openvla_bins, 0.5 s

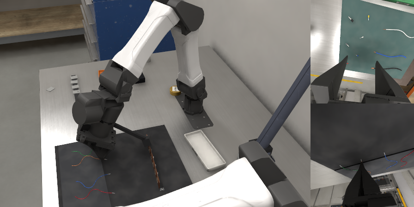R -149 150 914, -44 74 51, 11 61 -78, 0. L -24 346 519, 6 76 65, 28 61 -74, 75. Camera 697, 0 -79 -61

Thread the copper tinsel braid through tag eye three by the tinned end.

147 111 119 132 136 110 0 128 128 128 128 128 128 255
